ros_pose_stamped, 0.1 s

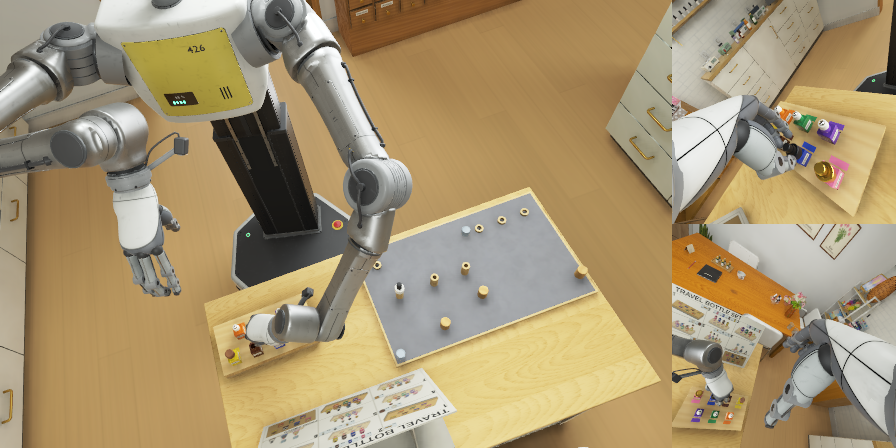R 562 10 548, 0 0 -100, 100 0 0, 104, tips 9 -10 133, 25 112 135, 7 113 135, -11 113 131. L 573 75 102, 0 0 -100, 28 96 0, 24, tips 15 -31 134, 27 -75 136, 6 -66 133, -11 -46 62. Base. Camera 951 365 1253, -51 -9 -86, 5 99 -13
right_pose: {position: {x: 0.5621, y: 0.0104, z: 0.5478}, orientation: {x: -0.707, y: -0.707, z: 0.001, w: 0.000}}
right_gripper: {position: 0.1037}
right_thumb: {thumb_x: 0.0088, thumb_y: -0.0100, thumb_z: 0.1331}
right_index: {index_x: 0.0249, index_y: 0.1122, index_z: 0.1349}
right_middle: {middle_x: 0.0065, middle_y: 0.1127, middle_z: 0.1353}
right_ring: {ring_x: -0.0114, ring_y: 0.1131, ring_z: 0.1314}
left_pose: {position: {x: 0.5732, y: 0.0750, z: 0.1020}, orientation: {x: 0.142, y: 0.990, z: 0.002, w: 0.001}}
left_gripper: {position: 0.0237}
left_thumb: {thumb_x: 0.0154, thumb_y: -0.0308, thumb_z: 0.1337}
left_index: {index_x: 0.0268, index_y: -0.0754, index_z: 0.1362}
left_middle: {middle_x: 0.0060, middle_y: -0.0660, middle_z: 0.1325}
left_ring: {ring_x: -0.0109, ring_y: -0.0456, ring_z: 0.0616}
base: {forward: 0.0000, left: 0.0000, turn_left: 0.000}

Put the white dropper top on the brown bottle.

right_pose: {position: {x: 0.5622, y: 0.0102, z: 0.5477}, orientation: {x: -0.707, y: -0.707, z: 0.002, w: 0.000}}
left_pose: {position: {x: 0.5711, y: 0.0830, z: 0.1279}, orientation: {x: 0.120, y: 0.993, z: 0.001, w: 0.000}}
left_gripper: {position: 0.0347}
left_thumb: {thumb_x: 0.0148, thumb_y: -0.0244, thumb_z: 0.1342}
left_index: {index_x: 0.0258, index_y: -0.0764, index_z: 0.1352}
left_middle: {middle_x: 0.0068, middle_y: -0.0746, middle_z: 0.1348}
left_ring: {ring_x: -0.0109, ring_y: -0.0436, ring_z: 0.0686}
base: {forward: 0.0001, left: -0.0001, turn_left: 0.000}
